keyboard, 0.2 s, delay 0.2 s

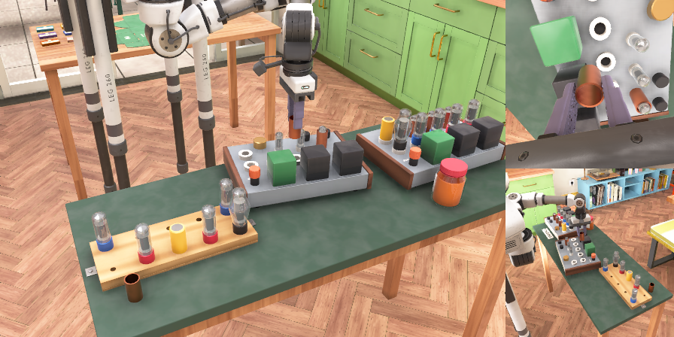R 94 538 1044, 0 100 -1, -26 1 97, 28. Base. Camera 729, -1 54 84, 100 1 0

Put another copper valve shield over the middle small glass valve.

> d8 f5 w30 x27
